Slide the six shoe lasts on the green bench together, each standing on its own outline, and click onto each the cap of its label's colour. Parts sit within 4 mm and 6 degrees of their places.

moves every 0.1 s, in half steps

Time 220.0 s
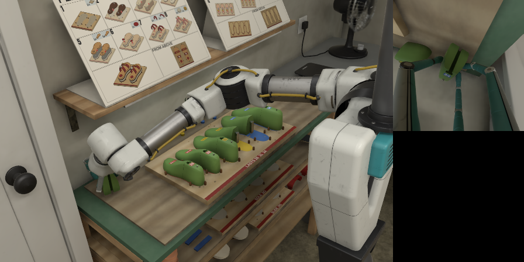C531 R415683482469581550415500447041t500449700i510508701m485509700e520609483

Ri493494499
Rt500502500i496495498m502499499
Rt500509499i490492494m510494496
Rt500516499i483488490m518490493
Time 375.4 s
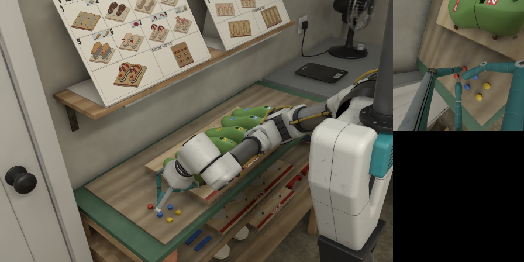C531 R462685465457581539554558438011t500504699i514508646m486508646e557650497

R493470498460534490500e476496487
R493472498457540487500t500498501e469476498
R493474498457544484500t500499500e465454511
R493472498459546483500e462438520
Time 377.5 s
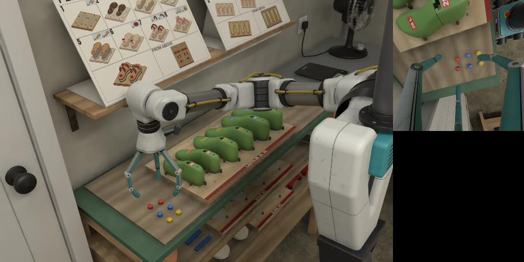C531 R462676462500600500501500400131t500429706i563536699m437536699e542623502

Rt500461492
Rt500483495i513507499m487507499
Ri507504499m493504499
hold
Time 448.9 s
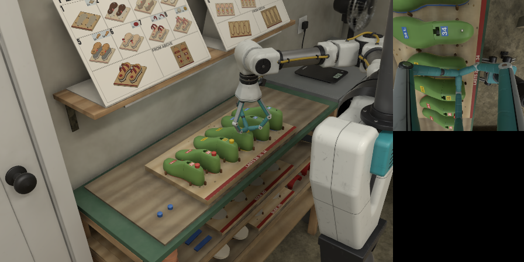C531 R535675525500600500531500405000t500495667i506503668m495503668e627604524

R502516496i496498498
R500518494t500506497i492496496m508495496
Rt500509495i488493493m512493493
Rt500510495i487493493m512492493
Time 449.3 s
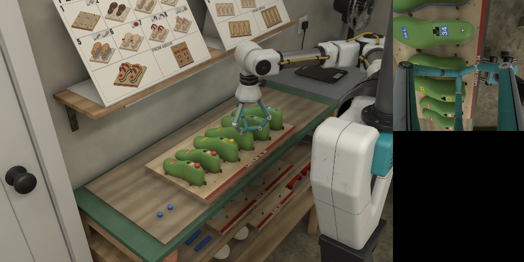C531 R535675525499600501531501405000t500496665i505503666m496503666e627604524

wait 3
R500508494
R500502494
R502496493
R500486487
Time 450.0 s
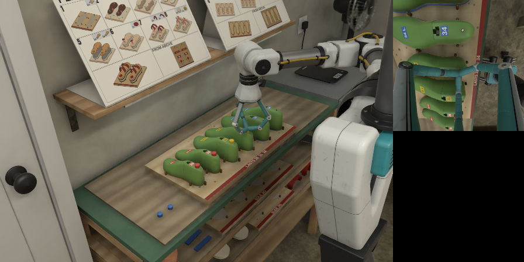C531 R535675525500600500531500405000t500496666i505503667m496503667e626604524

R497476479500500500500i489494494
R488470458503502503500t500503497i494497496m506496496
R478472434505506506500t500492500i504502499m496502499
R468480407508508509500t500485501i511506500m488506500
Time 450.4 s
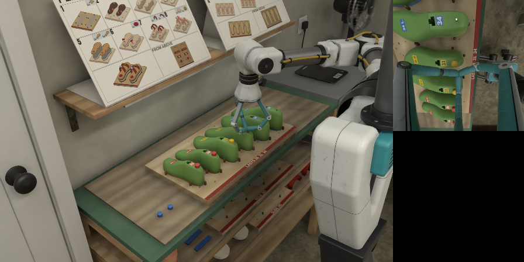C531 R533672520499600501530502405000t500494666i505503666m495503667e626603524

R457488387508510509500i512507501m488507501
R443494378505512509500t500492501e439512512
R430498378502512506500
R418498386500512503500
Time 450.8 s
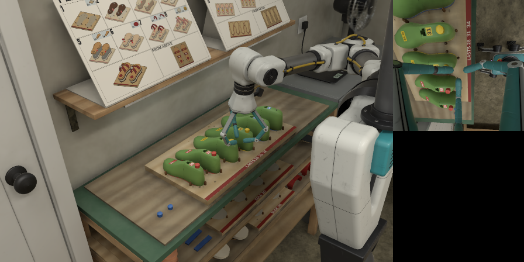C531 R523670500494600505523506403026t500481667i517510667m483510668e616605526

R409500391497512500500
R403500396496512498500
R399500397495514497500
R398500398495512494500
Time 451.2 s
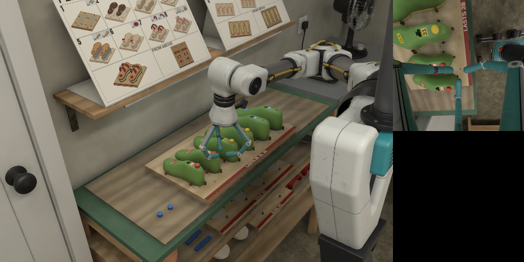C531 R510671486495600504517505402026t500481667i517510667m483510668e593609526

R397502401495512494500e356510476
R397512407496512495500
R397524417497512497500
R397542428496512498500
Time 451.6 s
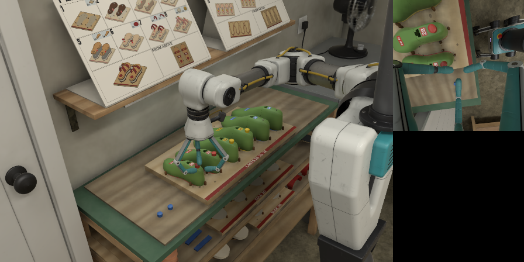C531 R492673469499600502509502400026t500481667i517510667m483510668e569611521

R397558438497510500500
R396570446497510500500
R400574454498508501500
R414572460500506500500
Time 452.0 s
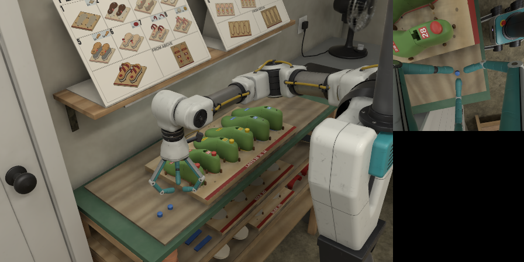C531 R475684461500600500504500400026t500481667i517510667m483510668e553617512

R432562469500506500500
R455546478
R474530488
R489516493
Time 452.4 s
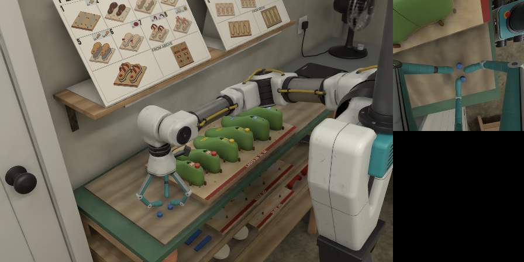C531 R468692458501600500502500400026t500481667i517510667m483510668e546621506

hold
hold
hold
hold
R503502500
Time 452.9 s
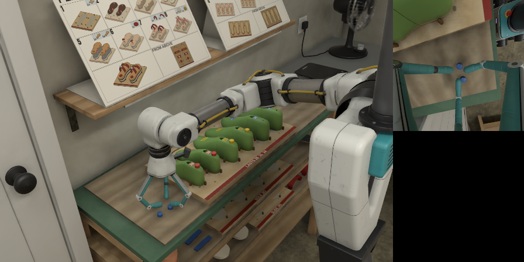C531 R468693458500600500502500400026t500481667i517510667m483510668e546622506

R504504502
R510512505501500502500
R514516507
R514522507
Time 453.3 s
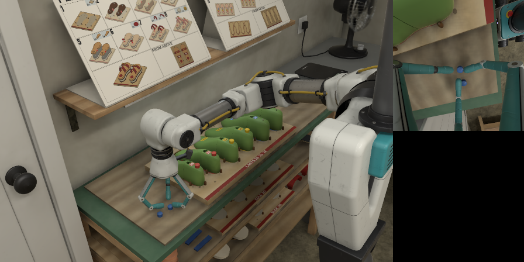C531 R469695459500600500502500400026t500481667i517510667m483510668e547623506

R510522505
R505522503
R503518500
R502514499
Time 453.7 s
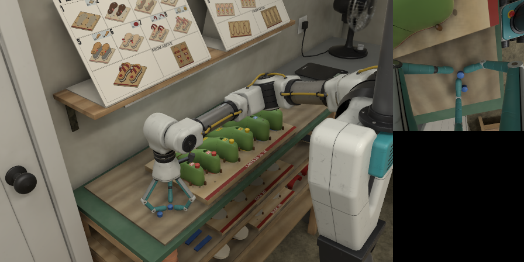C531 R470698460500600500502500400026t500481667i517510667m483510668e549625507

hold
R500506497
R500506497
Rt500504501i496498500m504497500
hold
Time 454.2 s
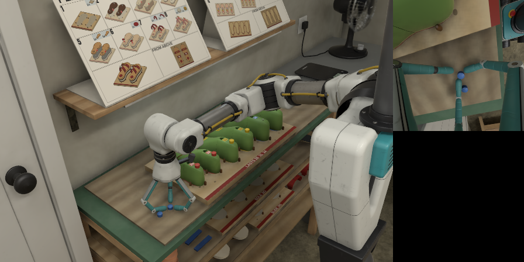C531 R470699460499600500502500400025t500482667i516510667m484510667e549625507

Rm504497500
Rt500504501i496498500m504498500
Rt500504501i496498500m504498500
Ri501500500m500501500
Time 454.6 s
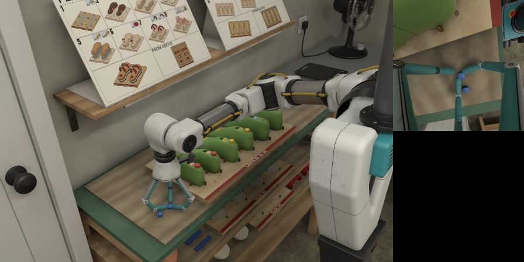C531 R470698460499600501502501400016t500486667i513507668m488506668e549625507

Rt500504501i500501500m500501500
Rt500504501
Rt500504501
Rt500505501
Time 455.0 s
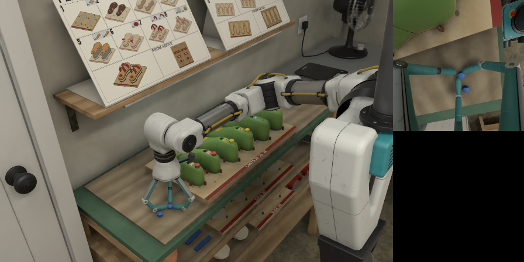C531 R470698460499600501502501400015t500488667i514508668m487507668e549625507

hold
Rt500505501
Rt500505501
hold
Rt500505501
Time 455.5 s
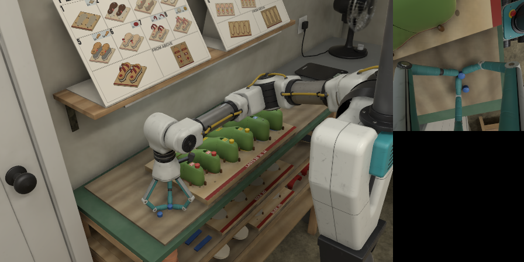C531 R470698460499600500502500400011t500494667i514508668m487507668e549625507

Rt500501499i497498498m503498498
Rt500503498i495497497m506497497
Rt500504496i492495495m508495495
Ri492496496m508497496
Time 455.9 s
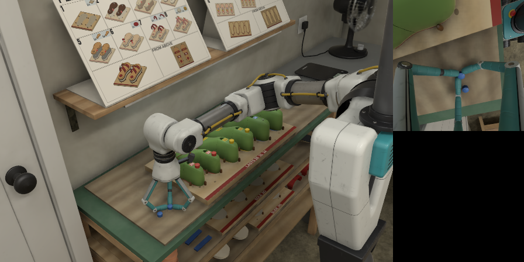C531 R470699460499600500502500400009t500495666i513507666m488506667e549625507

Rt500504498i492497497
Rm508498497
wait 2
R503502495t500503499m507498497
R503498495t500502500i493498498m507499498
R503492495i494499498m506499498
R502484496
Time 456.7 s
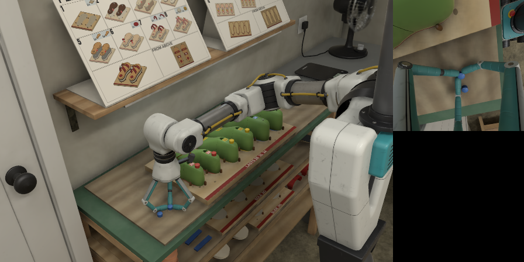C531 R470699460500600500502500400009t500495666i513507667m488506667e549625507

R500474497
R500468497t500501500
R500470497i495498498
R500476497
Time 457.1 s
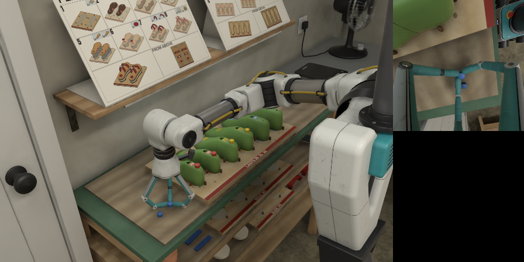C531 R470695459500600500502500400009t500495666i513507667m488506667e549623507

Rt500501499
hold
hold
hold
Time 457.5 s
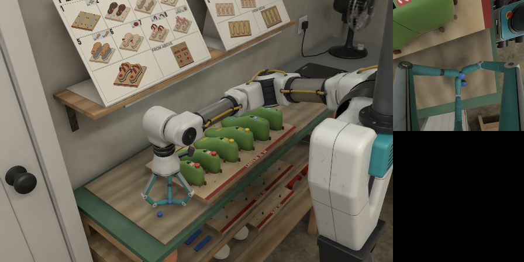C531 R470693459500600500502500400009t500495666i513507667m488506667e549623507

R504494502
R507490505i494499497
R514480514
R522470520e524480522
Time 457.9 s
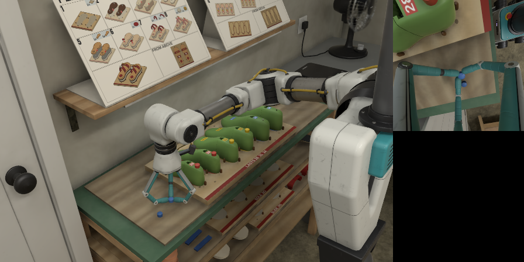C531 R471692461500600500502500400009t500495666i513507667m488506667e550622508

R530458529e536472530
R540448537
R549436548i494498497
R558428556
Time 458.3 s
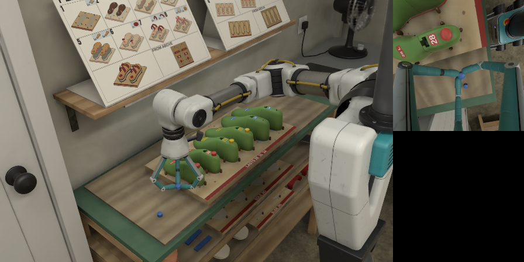C531 R478683468499600500502500400009t500495666i513507667m488506667e556617513

R564426563
R567428566
R571438571
R574448574
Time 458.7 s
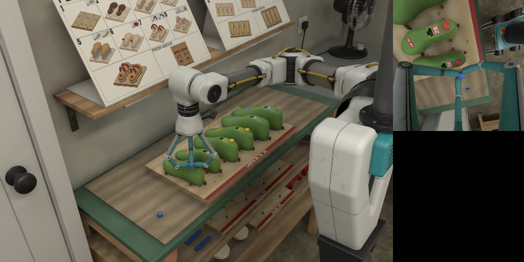C531 R489672479499600500502500400009t500495666i513507667m488506667e568611520

R578460576m506499497
R580470579
R584482581
R585490585
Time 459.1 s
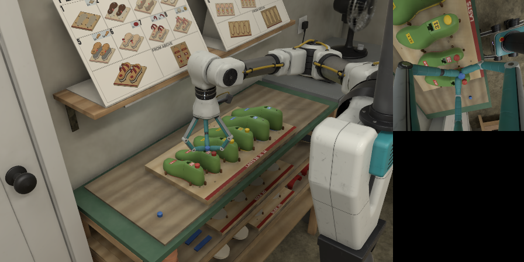C531 R500668491499600500502500400009t500495666i513507667m488506667e584608525

R588496585t500500501e619484514
R587498586
R587498586
R587500586t500501499
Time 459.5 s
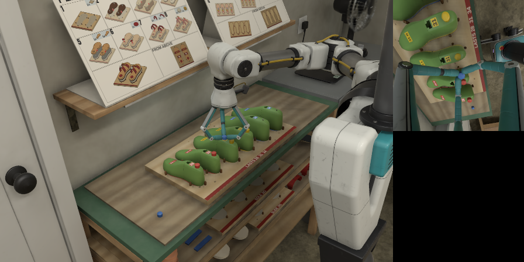C531 R513668505499600500502500400010t500495667i513507667m488506667e602606527

R588500585
R590498587
R590498587
R587496586
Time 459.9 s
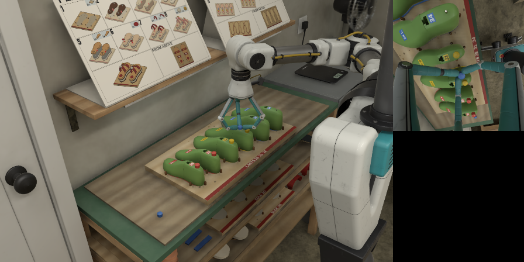C531 R529668521499600500502500400009t500495666i513507667m488506667e619604526

R584498583
R580498579
R572500570i494498496
R561502559
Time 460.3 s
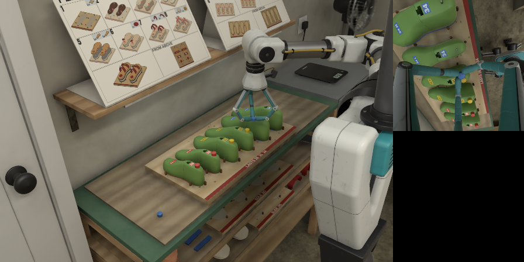C531 R542669534499600500502500400009t500495666i513507667m488506667e632602522

R547502546
R535504535i494498497
R524504522
hold
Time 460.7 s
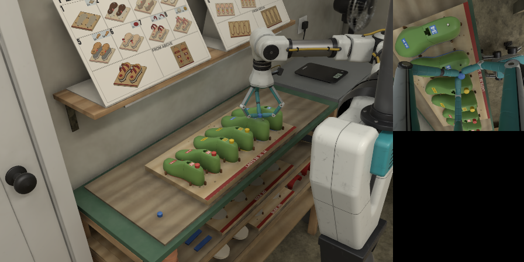C531 R547670540500600500502500400009t500495666i513507667m488506667e637601520

R505500503
hold
hold
R500498497
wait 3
R503500497
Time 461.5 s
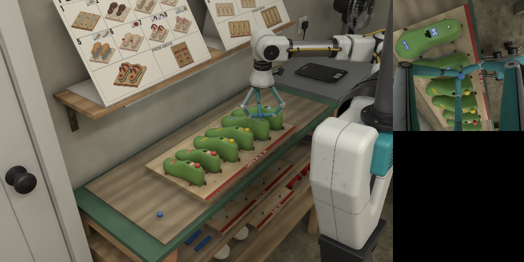C531 R548670541500600500502500400009t500495666i513507667m488506667e638601520

R504502499
R510506502
R512510505
R512510505
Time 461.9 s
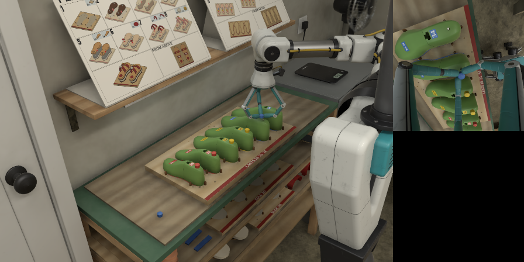C531 R549671541500600500502500400009t500495666i513507667m488506667e639601520

R510510502
R506508500
R503508497i494499497e506496498
R502506499e500494500
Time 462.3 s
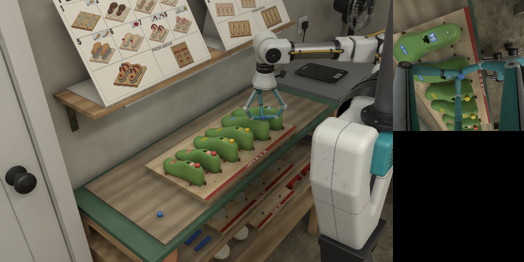C531 R550673542500600500502500400009t500495666i513507667m488506667e640601519

R503502500
R503500500
R504500499
hold
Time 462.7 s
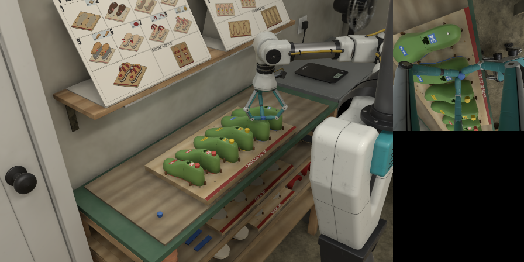C531 R551674542500600500502500400010t500495666i513507667m488506667e640601519

R503500497i494498497
R500500497m507500497
R499500496t500499501i496498498m505500498
hold
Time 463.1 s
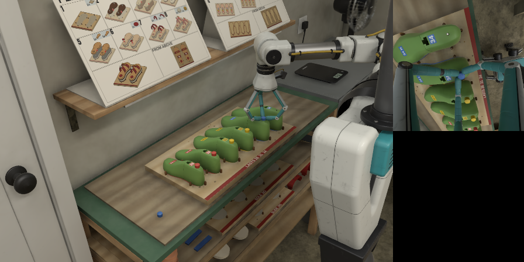C531 R551674542500600500502500400010t500495667i513507667m488506667e640601519

hold
R499498496
hold
hold
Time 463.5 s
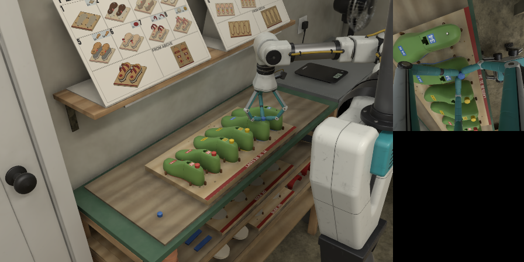C531 R551674542500600500502500400010t500494667i513507667m488506667e640601519

Rt500501499
Ri496500499m504500499
Rt500501500i499500500m501500500
Rt500499500i501500500m499500500
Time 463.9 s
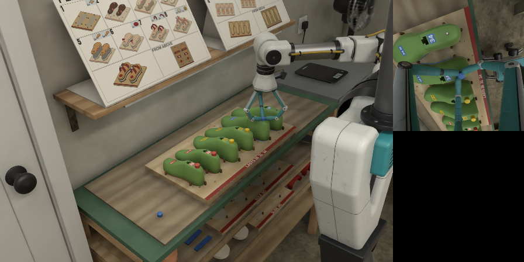C531 R551674542500600500502500400010t500494667i513507667m488506667e640601519

Rt500498501i501501500m499501500
Rt500497500i502501500m498501500
Rt500497500i503502500m497502500
Rt500492500i505503500m495503500
Rt500489500i505503500m495503500
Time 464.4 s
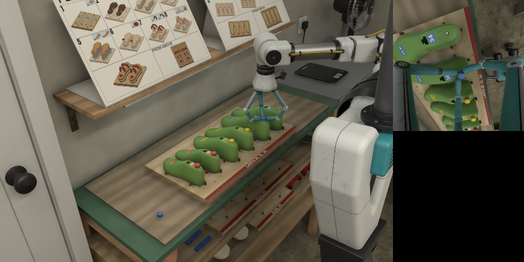C531 R551674542500600500502500400016t500491667i516508667m485508667e640601519

Ri502502500m498502500
Ri499500500m501500500
Ri497499500
R500494497
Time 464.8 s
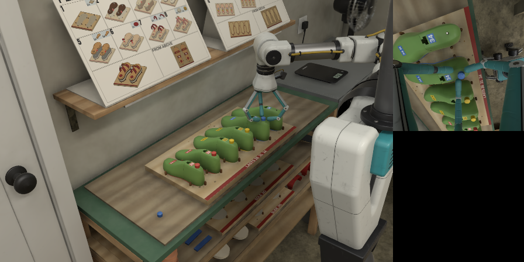C531 R551674542500600500502500400028t500481667i519510667m482510667e640601519

R499490496
R499486493
R501486489
R501488486
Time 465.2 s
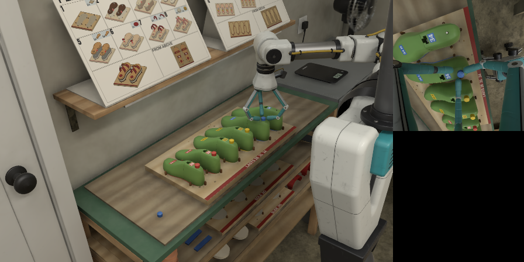C531 R551673541500600500502500400026t500480667i517509667m483509667e640600519

R502490487
hold
hold
hold
Rt500503500i498499500m502499500
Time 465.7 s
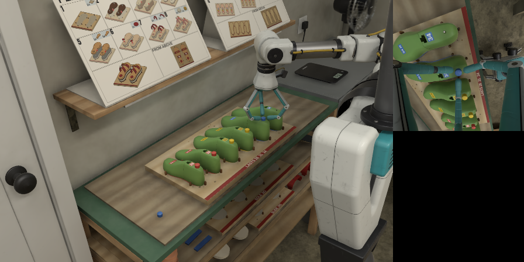C531 R551672540500600500502500400026t500481667i517509667m483509667e641600519

Rt500505500i496498500m504498500
hold
Rt500505500i496498500m504498500
Rt500505500i496498500m504498500
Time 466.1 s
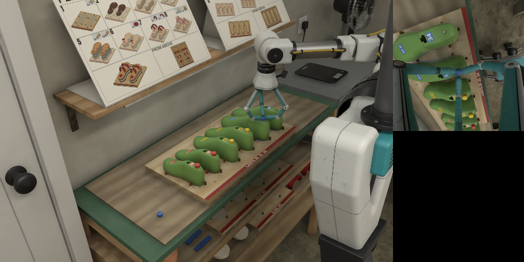C531 R551672540500600500502500400016t500486667i513507667m487507667e641600519

Rt500505500m504498500
Rt500505500i496498500m504498500
Rt500505500i496498500m504498500
Rt500505500i496498500m504498500
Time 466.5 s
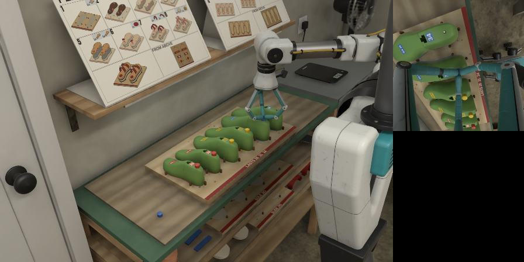C531 R551672540500600500502500400003t500494667i507505667m493504667e641600519

Rt500505500i496498500m504498500
Ri496497500m504497500
R499500496i496497500m504497500
R499504496t500503498i498498498m503498498
R499510496t500504497i497498497m504498497
R500514497
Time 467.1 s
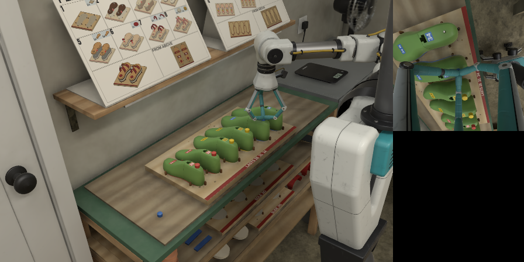C531 R551673540500600500502500400000t500496668i506504668m495503668e640600519

R500518497
R500518494t500505498i495496497m505496497
Rt500508497i491494495m509494495
R500516494t500510495i488492493m512492493
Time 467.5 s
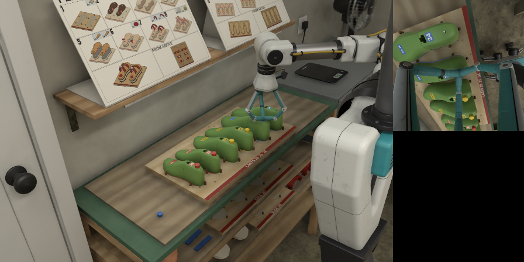C531 R551673541499600501502501400000t500497666i506504666m495504666e640601519

hold
R500514494
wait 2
R500512494
R500508494
R500502494
R499494493499498498500
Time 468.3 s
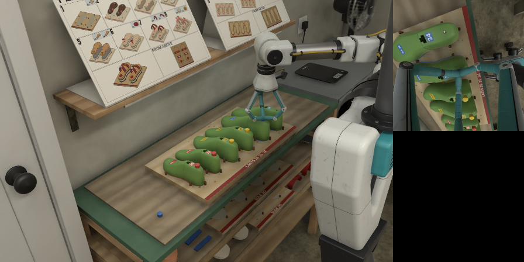C531 R551673541499600500502500400000t500497665i505504666m495503666e640601519

R495484488
R486476480i489493494
R467470465500496500500t500503497i494496496m506497496
R447472448500494500500t500492500i504502499m496502499
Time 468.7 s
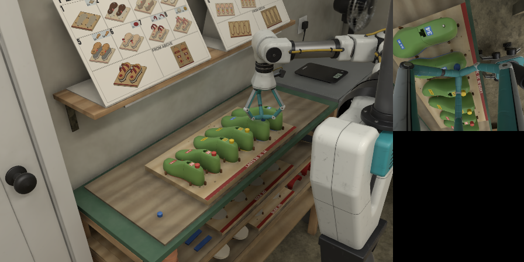C531 R548671537500600500504500400000t500496666i505503667m495503667e639600520

R424480426500490500500t500485501i511506501m489506501
R409488412500488500500t500486501m489507501
R397494401500488500500t500491501e408514528
R396498397500488500500
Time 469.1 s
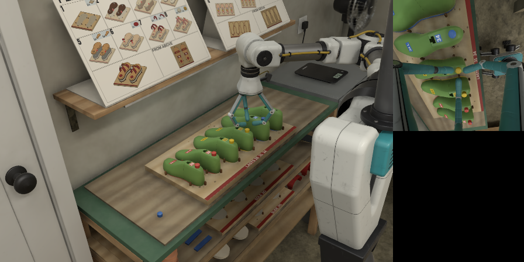C531 R534669524500600500510500400025t500481667i516509668m484510667e627603524

R395498395500490500500
R396498394500490500500
R396498394500492500500
R396498394500492500500
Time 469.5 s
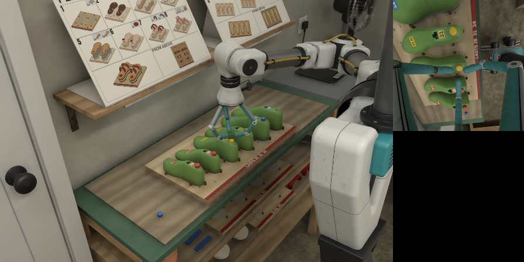C531 R519669509500600500514500401025t500481667i516509668m483510667e608605527

R396498394498492501500
R396498394498492501500e374510491
R398500393498490501500
R398500393501490502500
